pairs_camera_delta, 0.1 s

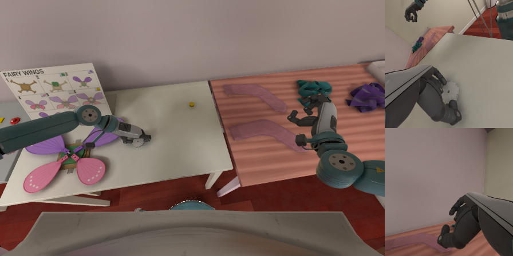R 344 -71 478, -20 -40 89, 64 -75 -19, 17, tips 17 25 106, 17 70 108, 6 44 74. L -233 62 633, 0 50 87, -100 8 -4, 27, tips 16 -18 107, 16 -77 107, 7 -44 69. Base. Head 0 60. Camera 574, 0 -50 -87

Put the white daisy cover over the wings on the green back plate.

R: position x=+0 y=+0 z=+0 grip=+1 thumb thumb_x=+0 thumb_y=-1 thumb_z=+0 index index_x=+0 index_y=+0 index_z=+0 middle middle_x=+0 middle_y=+0 middle_z=+0 | L: position x=+0 y=+1 z=+1 rotation rx=-0.1 ry=-0.1 rz=+0.1 grip=-15 thumb thumb_x=+1 thumb_y=-6 thumb_z=-1 index index_x=+1 index_y=+6 index_z=-1 middle middle_x=+0 middle_y=+0 middle_z=-3 | base forward=+0 left=+0 turn_left=+0.0 | head pan=-0.1 tilt=+0.0
